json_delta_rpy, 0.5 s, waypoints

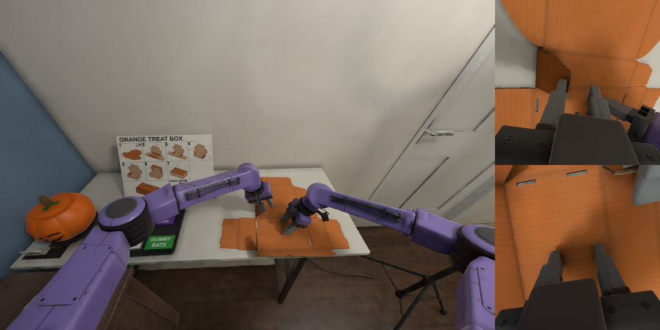R 493 -171 19, 1 43 -91, 100 -2 1, 45. L 563 -100 70, 12 -38 -92, -6 -93 37, 30. Base. Camera 132 -4 647, 77 -3 -64, -4 -100 0

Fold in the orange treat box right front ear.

{"right": {"position": {"x": -28.1, "y": -57.9, "z": 41.4}, "rotation": {"roll": -3.3, "pitch": 8.1, "yaw": -22.0}}, "left": {"position": {"x": -39.3, "y": -16.1, "z": 6.8}, "rotation": {"roll": 6.4, "pitch": -12.5, "yaw": -43.0}, "grip": 0.48}}
